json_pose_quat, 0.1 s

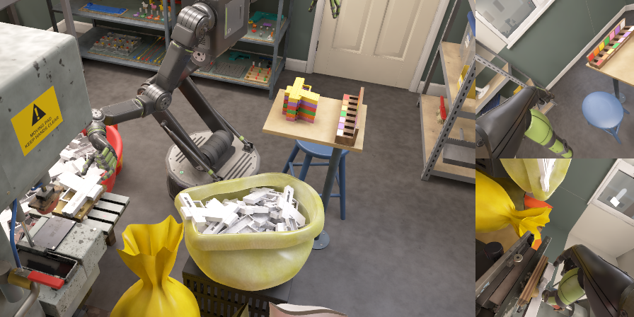R 61 -829 48, 20 -95 -23, 98 21 -1, 35, tips 15 12 125, 15 81 125, 6 44 74, -10 40 66, -21 39 60. L 363 339 262, 0 0 -100, -100 0 0, 96, tips 15 12 123, 21 -106 124, 4 -106 125, -13 -107 122, -28 -104 102. Base. Camera 899 -1493 975, -34 68 -65, 88 48 4
{"right": {"position": [0.061, -0.829, 0.048], "rotation": [0.480, 0.492, 0.611, -0.391], "gripper": 0.035, "thumb": [0.015, 0.012, 0.125], "index": [0.015, 0.081, 0.125], "middle": [0.006, 0.044, 0.074], "ring": [-0.010, 0.040, 0.066], "little": [-0.021, 0.039, 0.060]}, "left": {"position": [0.363, 0.339, 0.262], "rotation": [0.000, -0.707, 0.707, 0.000], "gripper": 0.096, "thumb": [0.015, 0.012, 0.123], "index": [0.021, -0.106, 0.124], "middle": [0.004, -0.106, 0.125], "ring": [-0.013, -0.107, 0.122], "little": [-0.028, -0.104, 0.102]}, "base": [0.000, 0.000, 0.000]}

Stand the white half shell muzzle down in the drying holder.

{"right": {"position": [0.062, -0.832, 0.041], "rotation": [0.479, 0.493, 0.612, -0.391]}, "left": {"rotation": [-0.001, -0.707, 0.707, 0.000]}}
